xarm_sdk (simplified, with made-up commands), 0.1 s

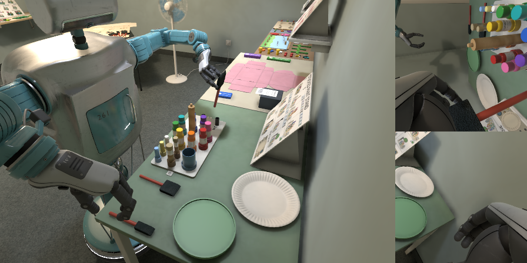R 488 -332 1074, 0 0 -100, 92 39 0, 36, tips 15 21 124, 22 72 125, 4 72 125. L 420 348 1020, 78 5 -63, -6 100 0, 49, tips 15 -2 124, 15 -88 125, 6 -45 63. Base. Camera 737 -463 1419, -37 71 -61, 89 45 -1
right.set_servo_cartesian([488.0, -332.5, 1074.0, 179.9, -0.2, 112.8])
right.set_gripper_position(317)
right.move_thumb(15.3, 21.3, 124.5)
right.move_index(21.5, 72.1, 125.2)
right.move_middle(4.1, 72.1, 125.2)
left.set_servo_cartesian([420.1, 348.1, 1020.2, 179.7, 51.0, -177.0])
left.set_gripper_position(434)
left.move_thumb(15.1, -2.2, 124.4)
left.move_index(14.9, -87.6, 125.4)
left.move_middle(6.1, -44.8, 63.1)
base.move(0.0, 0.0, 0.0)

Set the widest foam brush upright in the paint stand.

right.set_servo_cartesian([488.1, -332.6, 1073.2, 180.0, -0.1, 112.8])
right.set_gripper_position(322)
right.move_thumb(15.4, 20.8, 124.5)
right.move_middle(4.2, 71.3, 125.2)
left.set_servo_cartesian([404.1, 376.8, 990.9, 179.8, 56.6, -177.2])
left.set_gripper_position(297)
left.move_thumb(15.6, -20.4, 124.4)
left.move_index(16.1, -70.4, 125.1)
left.move_middle(6.1, -44.8, 63.0)
base.move(-0.1, 0.0, 0.0)
